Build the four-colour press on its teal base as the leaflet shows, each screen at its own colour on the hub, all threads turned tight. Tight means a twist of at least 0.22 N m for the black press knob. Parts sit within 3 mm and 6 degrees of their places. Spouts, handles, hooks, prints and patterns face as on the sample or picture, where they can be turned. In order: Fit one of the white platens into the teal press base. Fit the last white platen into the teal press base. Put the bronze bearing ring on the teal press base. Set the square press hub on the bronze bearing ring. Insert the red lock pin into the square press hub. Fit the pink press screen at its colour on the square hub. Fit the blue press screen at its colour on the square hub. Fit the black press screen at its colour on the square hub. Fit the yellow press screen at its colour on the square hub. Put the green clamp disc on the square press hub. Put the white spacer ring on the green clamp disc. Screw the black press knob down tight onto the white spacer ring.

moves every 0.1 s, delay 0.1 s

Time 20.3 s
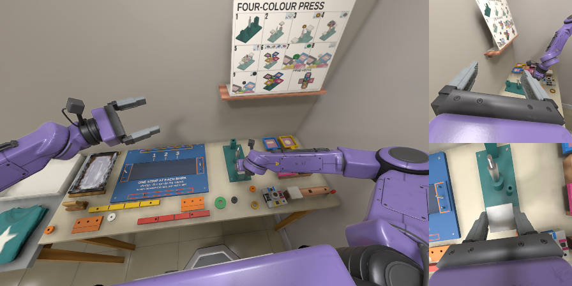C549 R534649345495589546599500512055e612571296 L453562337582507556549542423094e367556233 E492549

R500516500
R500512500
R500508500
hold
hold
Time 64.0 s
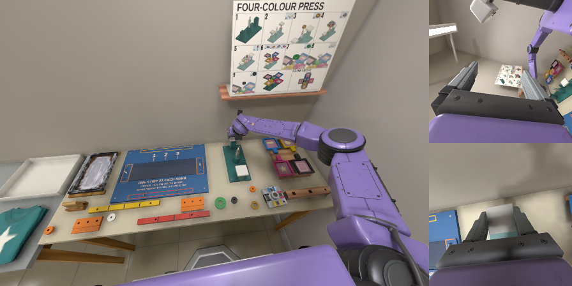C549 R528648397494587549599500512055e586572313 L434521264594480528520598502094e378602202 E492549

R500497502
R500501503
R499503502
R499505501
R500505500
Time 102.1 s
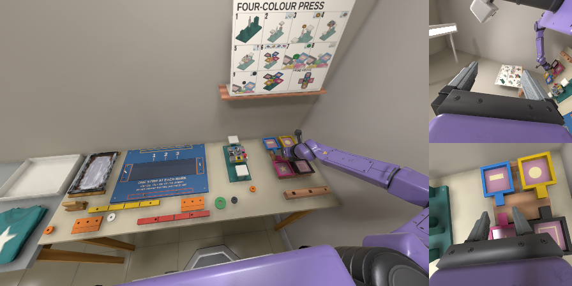C549 R592654372493582557599500512050e628572272 L434521264594480528520598502094e378602202 E492549

R499508500
R500516500
R500522500
R500523500
R500521500
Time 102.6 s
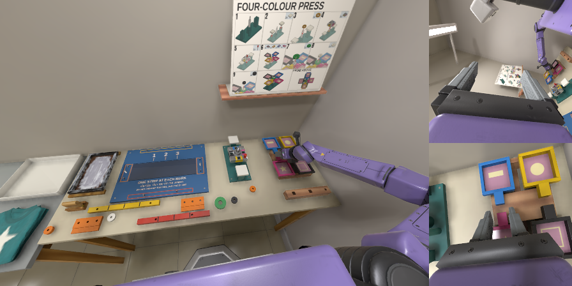C549 R592658372493582557599500512037e627573274 L434521264594480528520598502094e378602202 E492549

R500514500
R500509499
hold
R500501500500500499463
hold
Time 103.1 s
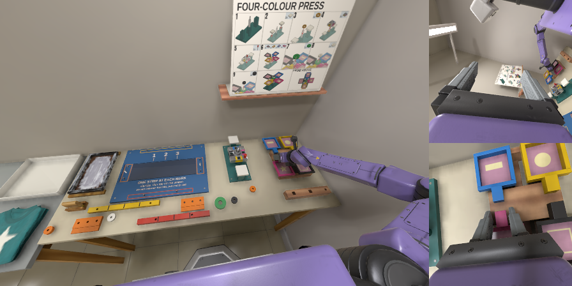C549 R592665372493582557599500512037e626574277 L434521264594480528520598502094e378602202 E492549

hold
hold
hold
R500496500
R500490500
R500479500
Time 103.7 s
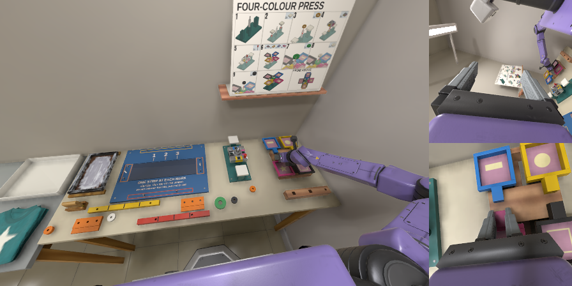C549 R592664372494582557599499512023e625574277 L434521264594480528520598502094e378602202 E492549

R499470500500499501500
R496465500500497500500
R490465500499492500500
R479471501500484500500
R469477501500475500500
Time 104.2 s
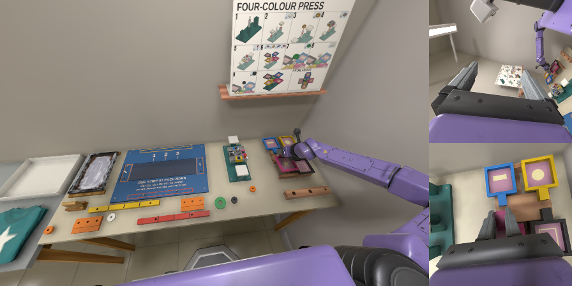C549 R590651372491582557599499517023e628572272 L434521264594480528520598502094e378602202 E492549

R459483501500468500500
R454485501500463500500e494499514 Le500500501
R452487500499461500500
R451488499500460500500
R452488498500460501500
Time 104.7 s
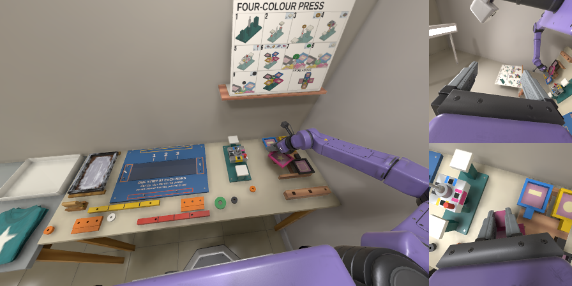C549 R572644372464582544578500563023e626570276 L434521264594480528520598502094e378602202 E492549

R452488497500460501500
R453487497500460500500
R454487497500460500500
R455488497500461500500
R458490497500463500500
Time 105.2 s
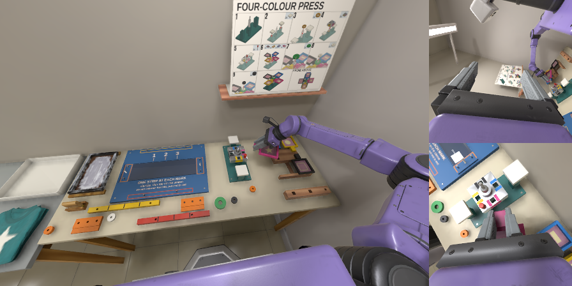C549 R551638371445582515527500596023e618569289 L434521264594480528520598502094e378602202 E492549

R465496497500469500500
R474503498500477500500
R486509499501486500500
R494510500
R499508500
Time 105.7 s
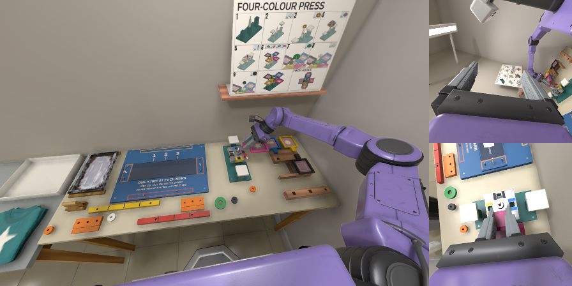C549 R538638370443582493489500599023e606569302 L434521264594480528520598502094e378602202 E492549

R500503499500500500500
hold
hold
hold
R501502500
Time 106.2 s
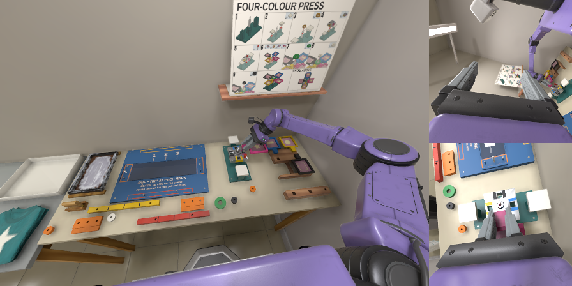C549 R538640370443582493488500599023e606570302 L434521264594480528520598502094e378602202 E492549

R501504500
R502507500
R501509500
R501513500
R500516500
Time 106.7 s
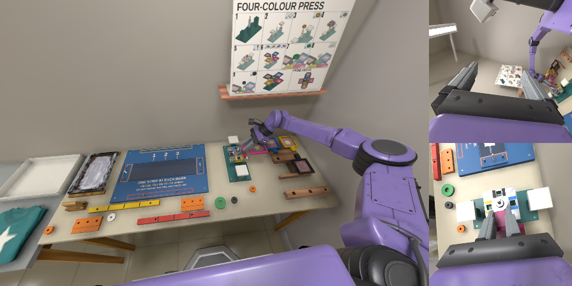C549 R538642370443582493488500599023e605571302 L434521264594480528520598502094e378602202 E492549

R500518500
R500517500
R500513500
R500508500
hold
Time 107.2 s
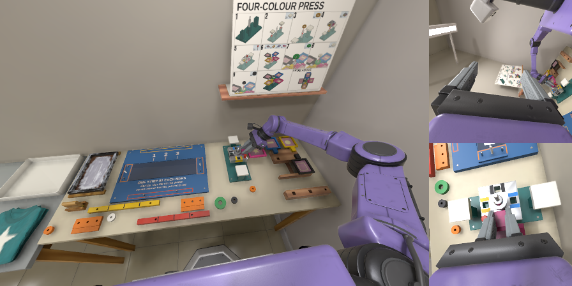C549 R538649370443582493488500599023e604574303 L434521264594480528520598502094e378602202 E492549

hold
hold
hold
R500503500500500500510
R500503500500500499505
hold
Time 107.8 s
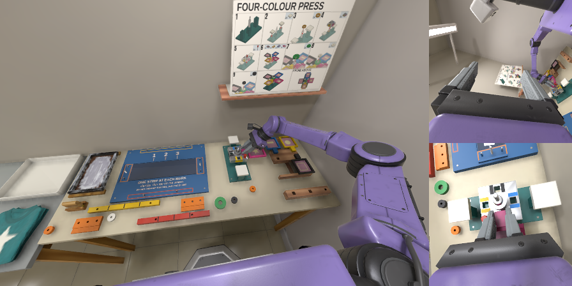C549 R538650370443582493489500599033e604574303 L434521264594480528520598502094e378602202 E492549

hold
R500499500
R500496500
R500491500
R500485500
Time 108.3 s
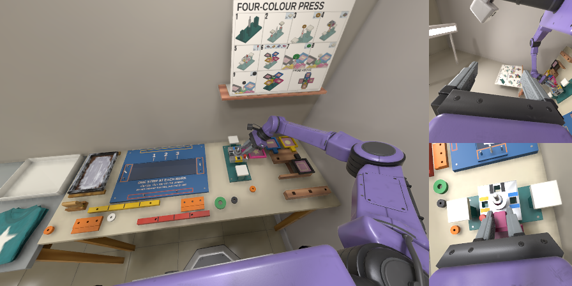C549 R539650370443582493488500599028e604574303 L434521264594480528520598502094e378602202 E492549

R503482500500502501500
R507482502500506501500
R515486505500513501500
R525492509500523501500
R535498512500531501522
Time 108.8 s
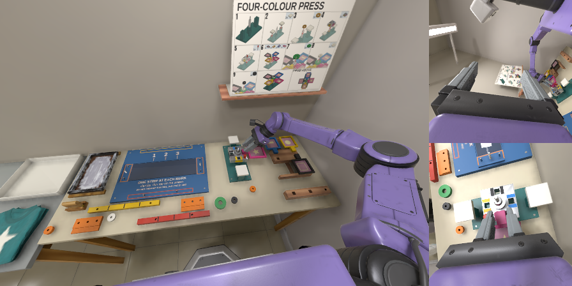C549 R541643371442582497495500600028e607571301 L434521264594480528520598502094e378602202 E492549

R541502513500537501500
R544504514501540501500
R545504514501541502500
R546504514501541502500
R547505514501541502500
